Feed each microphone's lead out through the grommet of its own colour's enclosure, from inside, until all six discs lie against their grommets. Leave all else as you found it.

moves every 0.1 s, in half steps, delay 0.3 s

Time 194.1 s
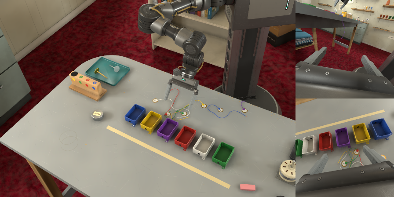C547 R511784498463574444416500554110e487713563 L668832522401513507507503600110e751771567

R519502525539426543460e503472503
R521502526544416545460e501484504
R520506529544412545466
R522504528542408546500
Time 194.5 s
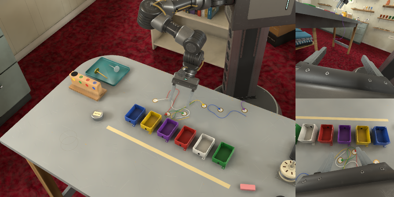C547 R513785501466577446407479529062e488707563 L668832522401513507507503600110e751771567

R522504528539408543500
R524504527539406543500
R524508527535404540500e500494504
R524510527535404538500
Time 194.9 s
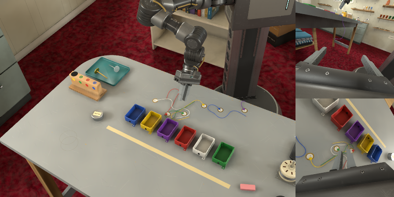C547 R518786506472583451421452462013e487705564 L668832522401513507507503600110e751771567

R522510528532404537500
R522510528531400535500
R519512525527408530500
R517510521522420523500
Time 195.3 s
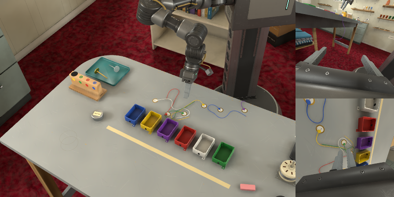C547 R523787512479588457480453414013e487704565 L668832522401513507507503600110e751771567

R513508516516440517500e501498502
R509504512509460512500
R505502507505480507500
R501500504503492503500
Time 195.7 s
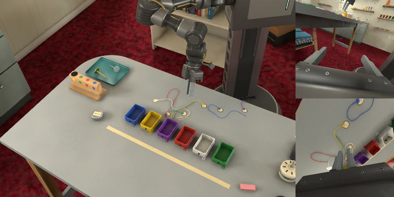C547 R527789517485592463546473415013e486705566 L668832522401513507507503600110e751771567

hold
hold
hold
R499514496515500494500
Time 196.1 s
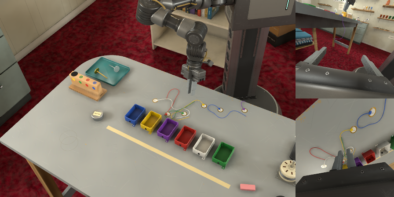C547 R528790519487593465563481425013e486705566 L668832522401513507507503600110e751772567

R496532491530502488500
R492546486543504483500
R492550486545504482500
R494546490533502487500
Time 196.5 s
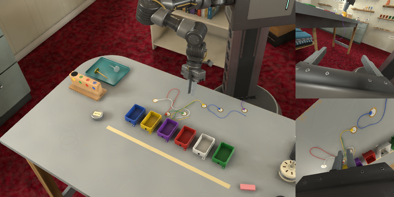C547 R528791518488594468563483424013e486705566 L668832522401513507507503600110e751772567

R497538497519500493500
R500522500507500497500
hold
R500500500
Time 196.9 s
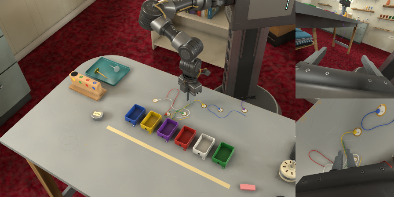C547 R527800516499600496560498420013e490708560 L668832522401513507507503600110e751772567

hold
hold
R498502501
R498506501503502501500
R498508501
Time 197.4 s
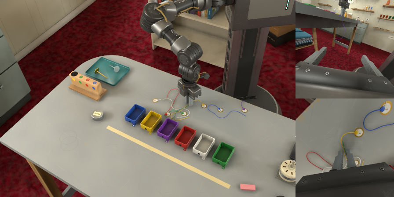C547 R526803515500600500560499420013e491709558 L668832522401513507507503600110e751772567

R500506500500500500500
R500504500
R500504500
R500506500
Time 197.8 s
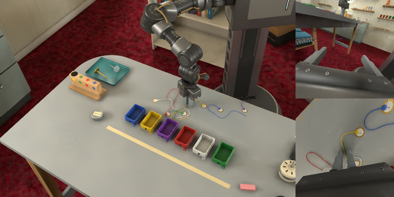C547 R526804516500600501559501419013e491710557 L668832522401513507507503600110e751772567

R500506500
R500500500
hold
hold
hold
